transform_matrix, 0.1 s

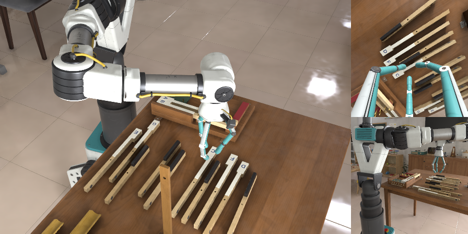R 518 -381 841, -1 -1 -100, -94 -33 1, 35, tips 0 -18 200, 23 13 199, -24 13 199. Base. Camera 728 -1265 1764, -26 71 -66, 94 33 -2
matrix: 0.332 -0.943 -0.011 0.518 -0.943 -0.332 -0.011 -0.381 0.006 0.014 -1.000 0.841; gripper: 0.035; thumb: 0.000 -0.018 0.200; index: 0.023 0.013 0.199; middle: -0.024 0.013 0.199
base: 0.000 0.000 0.000

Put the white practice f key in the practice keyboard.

matrix: 0.146 -0.989 -0.005 0.531 -0.989 -0.146 -0.006 -0.423 0.005 0.006 -1.000 0.841; thumb: 0.000 -0.017 0.199; index: 0.023 0.014 0.199
